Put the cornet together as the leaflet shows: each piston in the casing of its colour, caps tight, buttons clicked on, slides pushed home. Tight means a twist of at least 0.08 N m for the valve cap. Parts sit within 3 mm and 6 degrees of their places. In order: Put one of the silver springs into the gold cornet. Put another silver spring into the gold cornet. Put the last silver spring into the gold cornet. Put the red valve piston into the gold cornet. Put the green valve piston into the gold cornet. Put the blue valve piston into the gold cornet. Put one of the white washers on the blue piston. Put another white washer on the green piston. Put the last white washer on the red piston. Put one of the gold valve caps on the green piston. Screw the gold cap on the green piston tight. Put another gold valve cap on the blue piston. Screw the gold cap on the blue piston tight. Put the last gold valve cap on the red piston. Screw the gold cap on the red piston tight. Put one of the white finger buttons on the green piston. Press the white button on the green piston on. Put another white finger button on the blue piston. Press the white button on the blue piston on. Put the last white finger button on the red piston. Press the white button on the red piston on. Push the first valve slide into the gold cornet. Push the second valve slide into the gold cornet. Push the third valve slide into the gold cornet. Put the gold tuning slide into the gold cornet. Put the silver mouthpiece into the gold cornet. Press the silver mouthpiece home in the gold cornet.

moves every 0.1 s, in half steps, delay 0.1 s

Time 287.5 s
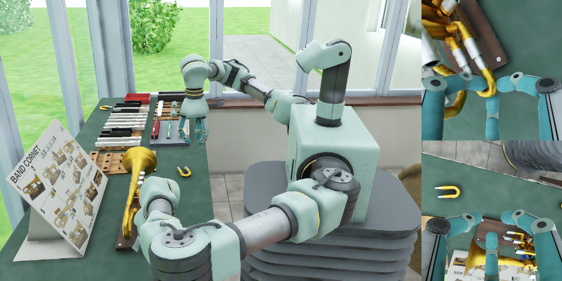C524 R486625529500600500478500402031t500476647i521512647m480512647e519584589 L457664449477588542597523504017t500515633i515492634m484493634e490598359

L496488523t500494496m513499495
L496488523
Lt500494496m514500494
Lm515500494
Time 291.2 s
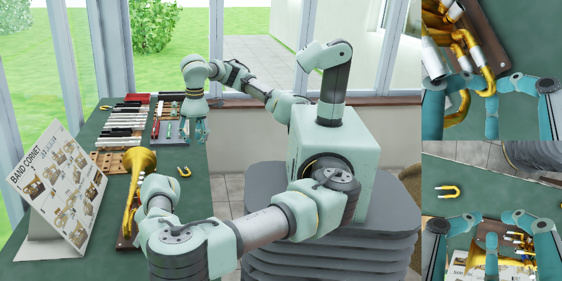C524 R486625529500600500478500402031t500476647i521512647m480512647e519584589 L457663452476587542597524504015t500515632i516493634m487493633e488599361

L500500516
L501500517m520503487
hold
Lt500492496i491500498m520503487
hold
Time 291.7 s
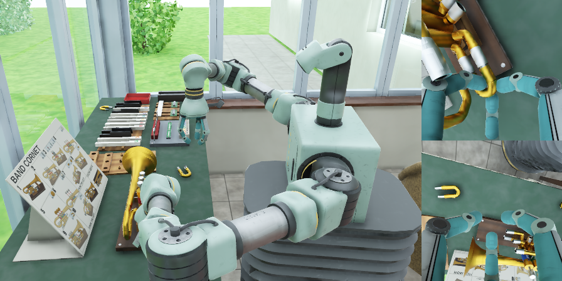C524 R486625529500600500478500402031t500476647i521512647m480512647e519584589 L457663452476587542597524504015t500514632i516493634m487493633e488599361

hold
L500502518500502494500m521503487
L499504523501502490500i491501497
L497506524501502487500m521503486
L497506527501502487500i490501497
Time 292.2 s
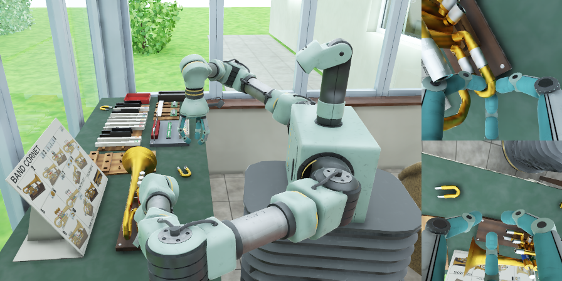C524 R486625529500600500478500402031t500476647i521512647m480512647e519584589 L457663453479588543598521504015t500514633i515492634m487492633e488599361

L497506527499502489500
hold
hold
Lm522504487
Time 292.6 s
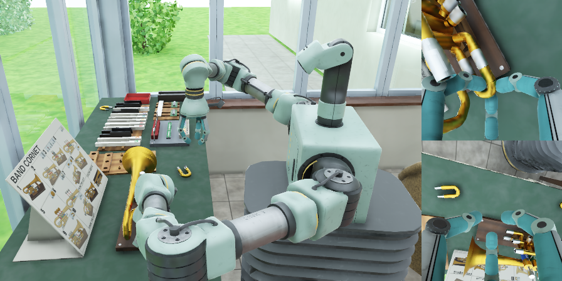C524 R486625529500600500478500402031t500476647i521512647m480512647e519584589 L457663453482588544598518504015t500514633i515492633m486492632e487599362

Lm523504486
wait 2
R513490509500490500500 L500500503t500496496i493499498m520503487
R529478515500480500500 L503494487t500497496m520502487
R554458524500464500500 L504488474i494499498m519502487
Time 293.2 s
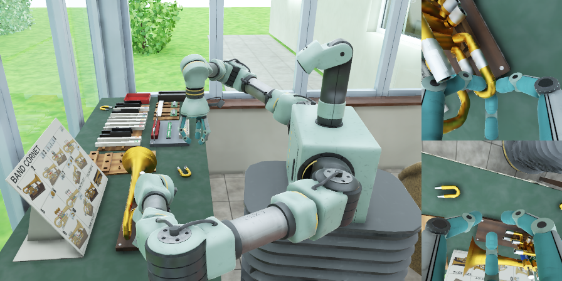C524 R487624530500600500481500402031t500476647i521512647m480512647e519584589 L457663453483588544598517504015t500514632i516492634m487492632e488599362

R577440528500448500500 L505482464t500498496i493499497
R598422531500434500500 L506476457t500499498m516503488
R611412534500424500500 L511474454500496497500t500503500i492497496m511502490
R611412534500424500500 L525484463497480492500t500515504i502493497m483495506
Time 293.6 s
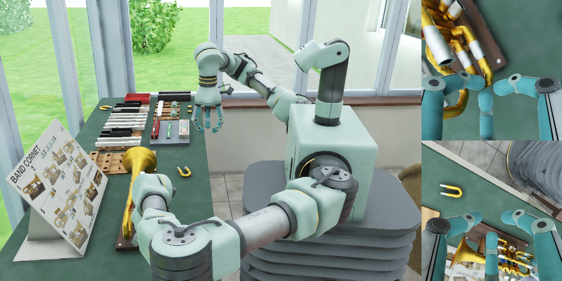C524 R499615535500600500510500401031t500476647i521512647m480512647e527579594 L457661448484589543599516503009t500512629i514490633m503493622e490598358

R601422533500430500500 L537492485495460488500t500519504i513494500m473489511
R580438528500444500500 L552502511490440481500i513495500m474490510
R558456522500458500500 L560510529489424477500i510499501m482495505e462488552
R535474512500474497500 L566516540488416474500i505500500e451490571
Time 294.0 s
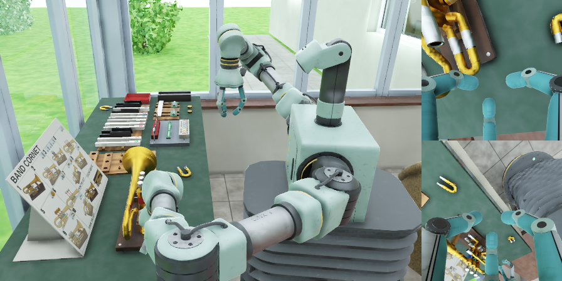C524 R515602540499600500547500412031t500476647i521512647m480512647e541572598 L464660445482591536596509525041t500530633i524484633m479484631e492596356

L566516543488412474500
L568518541488412474500
R503496500500500500500 L568516541488412474500
L568516541488412474500
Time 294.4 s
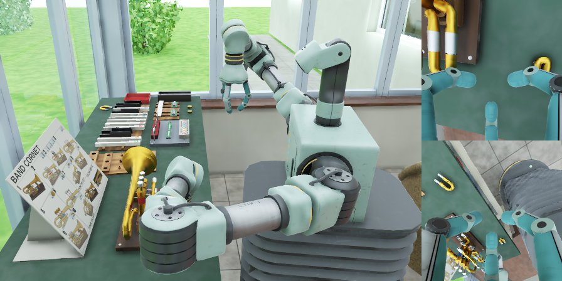C524 R518600541500600500554500416031t500476647i521512647m480512647e544570599 L474663452482596521573499568047t500532633i527484633m473484632e484595369

L566516543487412472500
R503498497 L566518543487412472500
L563516540488414474500
L556514533490426478500
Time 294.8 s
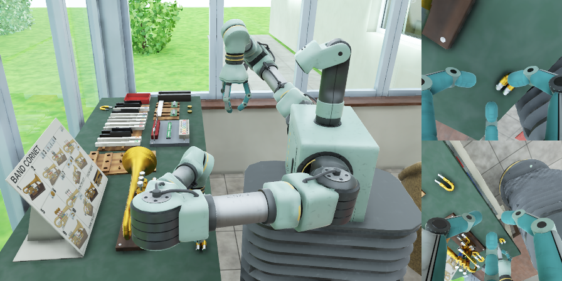C524 R518600541500600500554500416031t500476647i521512647m480512647e544570599 L486667459491599506531497595047t500532633i527484633m473484632e477598385

L544510523492442482500
L529506512496464489500
hold
hold
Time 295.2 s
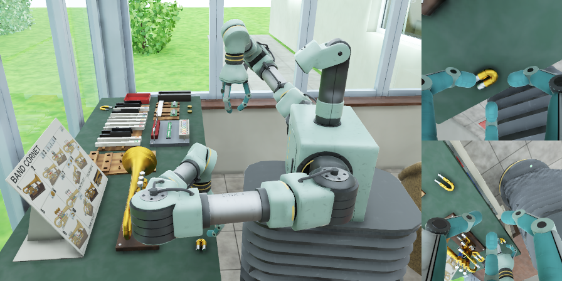C524 R518600541500600500554500416031t500476647i521512647m480512647e544570599 L493669463499600500499500600047t500532633i527484633m473484632e474603395

hold
L501498498500500500500
hold
L501506498
L501518498
L503532497500502500500
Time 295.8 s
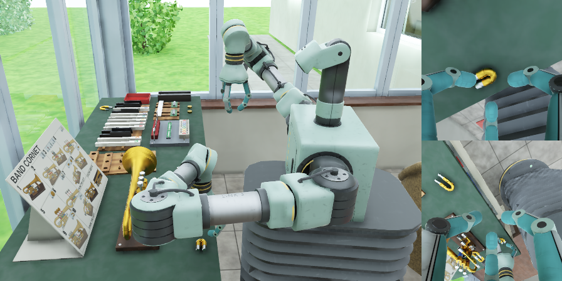C524 R518600541500600500554500416031t500476647i521512647m480512647e544570599 L493669463500600500498500600047t500532633i527484633m473484632e474604395

L503538497
L503538497
L501532498
L501526498
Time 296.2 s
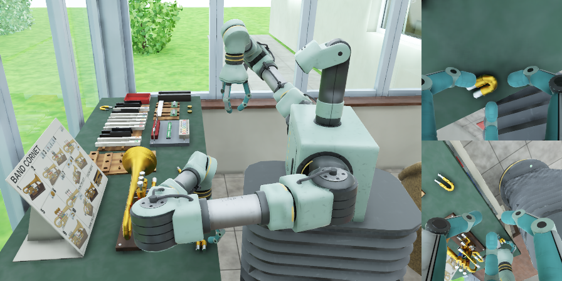C524 R518600541500600500554500416031t500476647i521512647m480512647e544570599 L493675463500600500499500600047t500532633i527484633m473484632e474608395

L501522498
L503516497t500492500i493504500m507504500
L503510497t500489500i490506500m510506500
L503506497t500489500i490506500m510506500
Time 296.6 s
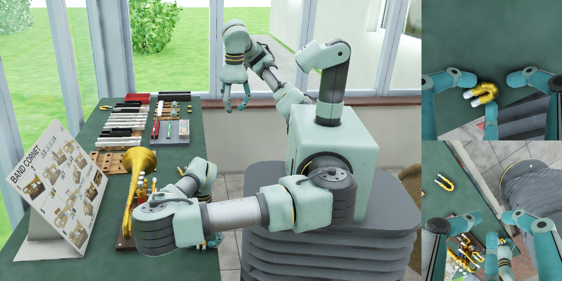C524 R518600541500600500554500416031t500476647i521512647m480512647e544570599 L493679463500600500499500600040t500528633i524486633m475485633e475611396

Lt500496500i498501500m502502500
Lt500502499i497501498m503501498
Lt500501498i494502496m506502496
Lt500498497i492503495m508503495
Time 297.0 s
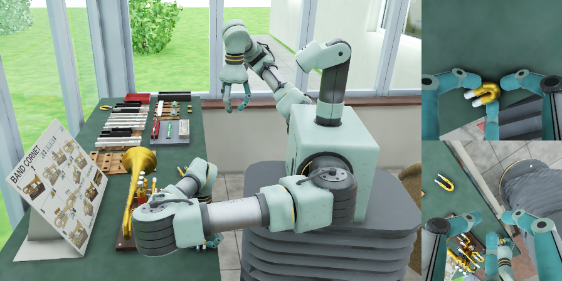C524 R518600541500600500554500416031t500476647i521512647m480512647e544570599 L493680462500600500499500600032t500522632i522489632m478488632e475611395

Li492503496
hold
Lm507502497
hold
L501498498
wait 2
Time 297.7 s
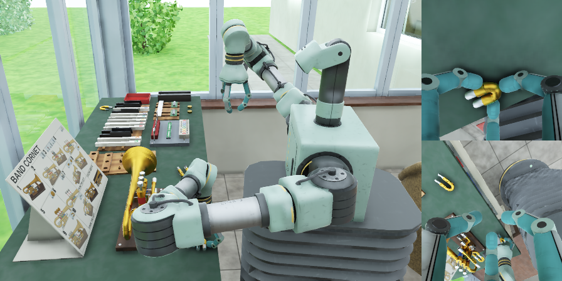C524 R518600541500600500554500416031t500476647i521512647m480512647e544570599 L493680463500600500499500600029t500520630i521490631m478490631e475611396

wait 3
L503498497
hold
hold
L497482500500506500500
L492468506500516500500
L480458520500542500500
L469458532500568500500
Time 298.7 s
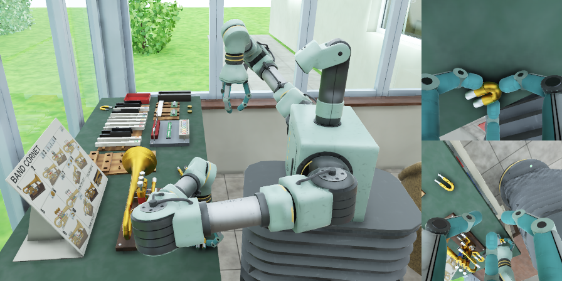C524 R518600541500600500554500416031t500476647i521512647m480512647e544570599 L492678463500600500502500600029t500520630i521490631m478490631e475610396

L461460541500588500500
L456462544500596500500
L455464545500598500500
L455464545500598500500
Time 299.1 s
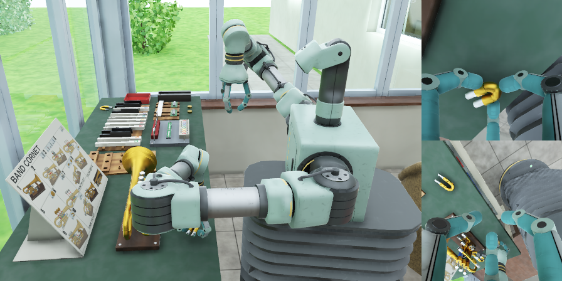C524 R518600541500600500554500416031t500476647i521512647m480512647e544570599 L487672469500600500544500590029t500520630i521490631m478490631e473600401

L456464544500598500500
L455464545502598501500
L456466544502598501500e503466542
L457472540502594501500e502476540
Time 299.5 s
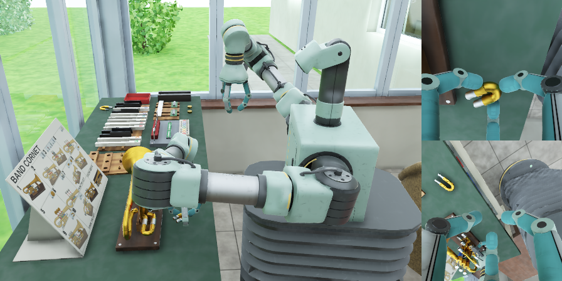C524 R518600541500600500554500416031t500476647i521512647m480512647e544570599 L479666477500600500585500553029t500520630i521490631m478490631e474591409

L456484528500572500500
L460496518500546500500
L471502509500522500500
hold
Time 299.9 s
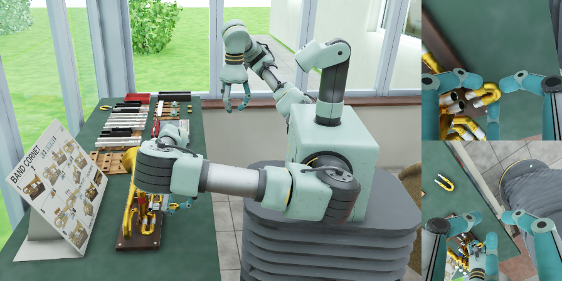C524 R518600541500600500554500416031t500476647i521512647m480512647e544570599 L471663482500600500599500511029t500520630i521490631m478490631e474588414

hold
hold
hold
L500496497502500501500
L498496496500500503500
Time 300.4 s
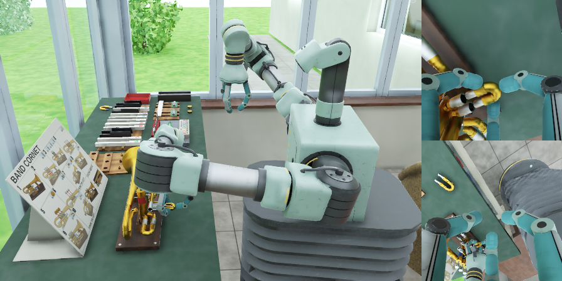C524 R518600541500600500554500416031t500476647i521512647m480512647e544570599 L469664483500600500600500507029t500520630i521490631m478490631e474588415

hold
L497498497500500503500
L494498498
L493498496
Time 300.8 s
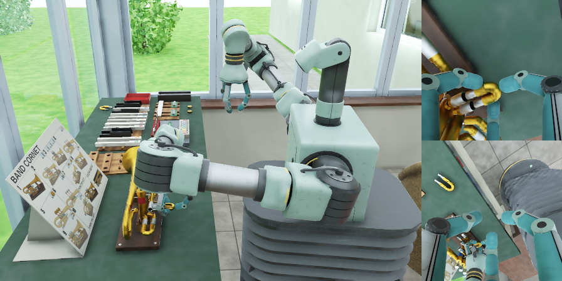C524 R518600541500600500554500416031t500476647i521512647m480512647e544570599 L469664483499600500600502507029t500520630i521490631m478490631e474588415

L491498498
L493498496
L494498498
hold
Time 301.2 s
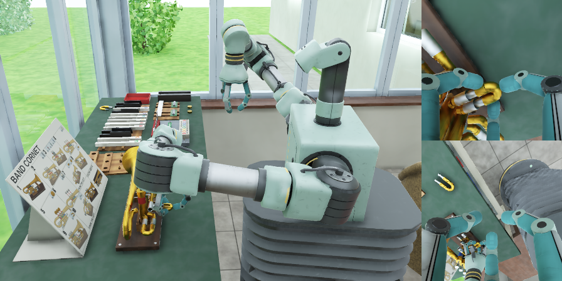C524 R518600541500600500554500416031t500476647i521512647m480512647e544570599 L467664483498600500600502507029t500520630i521491631m478491631e474588414

hold
Lm507500497
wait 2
L497496497t500496498i488502494m512502495
L494496498t500492496i484505491m516505491
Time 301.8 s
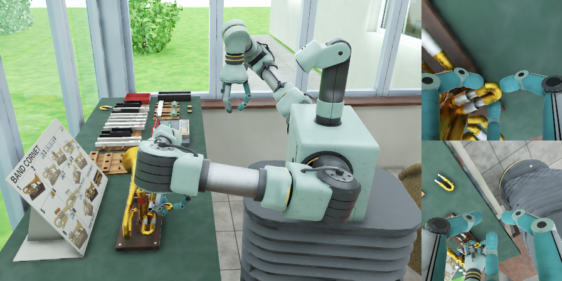C524 R518600541500600500554500416031t500476647i521512647m480512647e544570599 L467664483498600500600502507029t500520630i521492631m478491631e474588415

L490496496
L489496498t500493496i484504491m516505491
hold
hold
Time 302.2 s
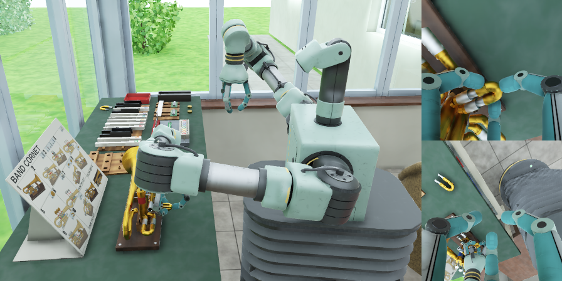C524 R518600541500600500554500416031t500476647i521512647m480512647e544570599 L466664483499600500600501507027t500520630i521493631m479492630e474588415

Lm516503492
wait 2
L497496497500500500500t500495497i488504494m512504494
L500496497501500498500t500498499i495501498m505501498
Lt500501500i500499500m499500500
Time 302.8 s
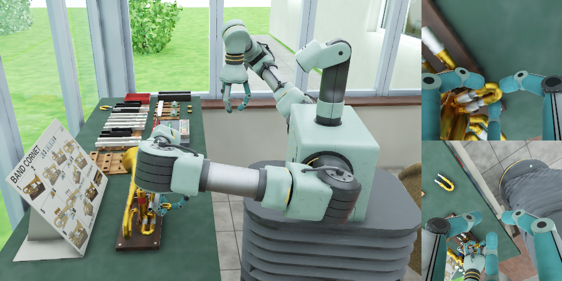C524 R518600541500600500554500416031t500476647i521512647m480512647e544570599 L466664483499600500600501507027t500520630i521493631m479492631e474588415

L501498496501500498500t500502500i501499500m498499500
Lt500503500i502498500m498498500
Lt500504500i503497500m497497500
Lt500506501i503494501m497495501
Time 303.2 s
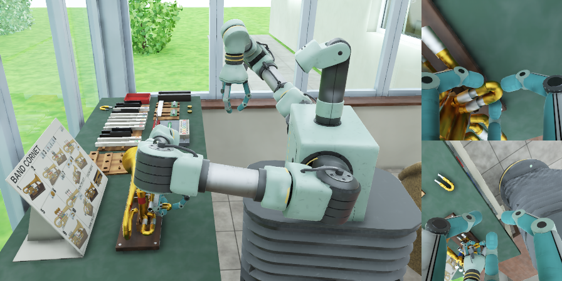C524 R518600541500600500554500416031t500476647i521512647m480512647e544570599 L466664483499600500600501507032t500522630i523493631m476492631e474588414

L501496498t500505502i504494501m499496501
Lt500504502i503493501m500497501
Li502493501m500498501
Li502493501
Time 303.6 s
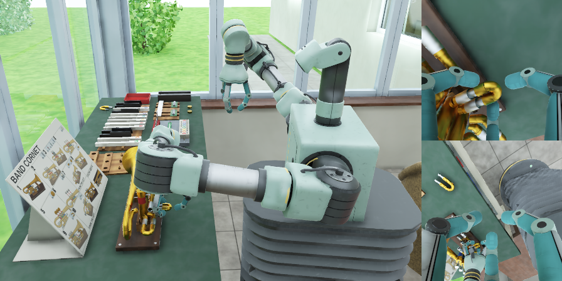C524 R518600541500600500554500416031t500476647i521512647m480512647e544570599 L466664482499600500600501507041t500528632i526488632m475487632e474588414

hold
L500494500i502494501m500499500
L503494500
Li502495501
L503496500
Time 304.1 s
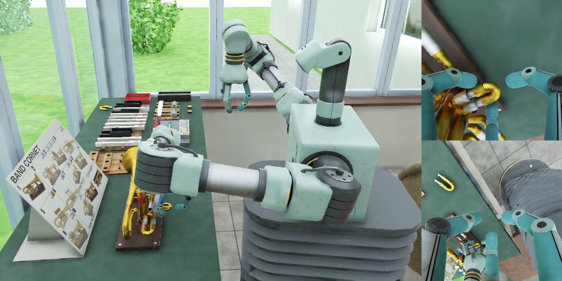C524 R518600541500600500554500416031t500476647i521512647m480512647e544570599 L467664482499600500600501506043t500529632i526484632m475486632e474588414

Li501498501
hold
Li501499501
hold
L501494498499500507500t500499500i501501500m501500500
L501490498499500523500t500495498i495505497m506503497
L504484498498500538500t500489496i487509493m513508493
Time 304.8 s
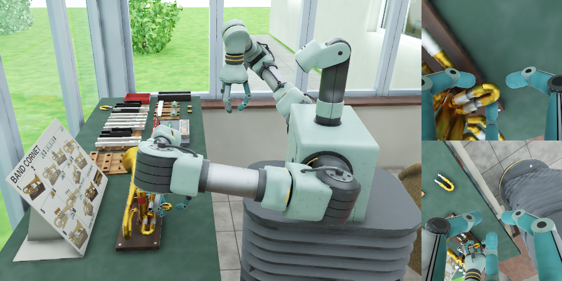C524 R518600541500600500554500416031t500476647i521512647m480512647e544570599 L467664483499600500600501507044t500529632i526483633m475485632e474588414

L507482498497500548500t500484493i480512487m520512488
L508482499496500550500t500485492i481511486m520512486
L511484499496500550500t500484490i473513477m527513477
L514486499496500550500t500491495i474510479m526510479
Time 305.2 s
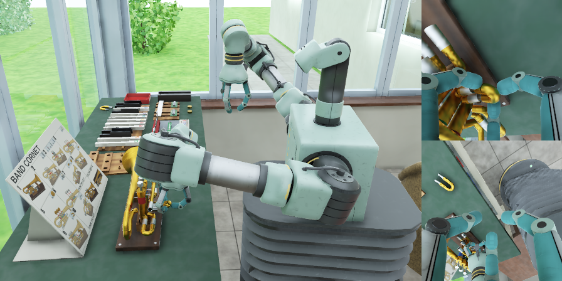C524 R518600541500600500554500416031t500476647i521512647m480512647e544570599 L466662482475597498597525507024t500514626i522492630m480493630e475582417

L514488499496500550500t500497500i477505486m522504487
L511492499498500541500t500492500i484506492m519506491
Lt500493501i486505494m517505493
L503500497t500511510i506494509m494494509
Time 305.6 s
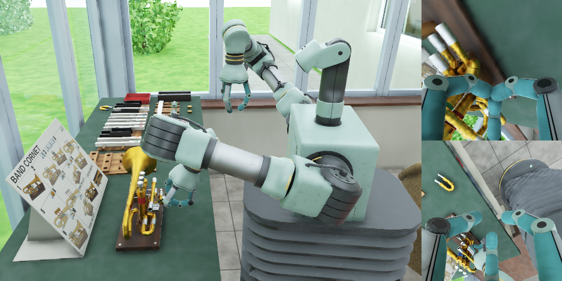C524 R518600541500600500554500416031t500476647i521512647m480512647e544570599 L467660483450586497586550506002t500507623i510497624m490499624e478575426

L500502497m493493506
L500504497m493493505
Lm496496503
Lm499498501
